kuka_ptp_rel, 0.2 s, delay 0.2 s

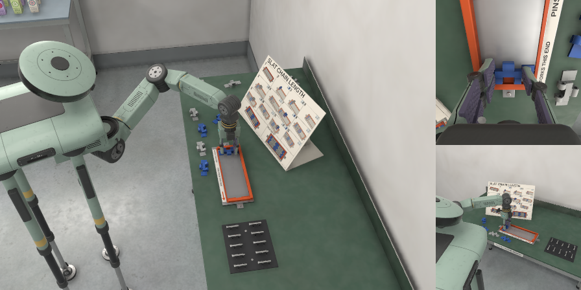R joints -32 111 83 99 68 94 -140, 692 -170 913, 0 0 -100, -95 31 0, 42. Torso joints 572. Base. Camera 70 -1339 2349, 30 61 -73, 90 -44 -1

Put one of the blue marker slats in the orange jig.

GRIP(57.1)
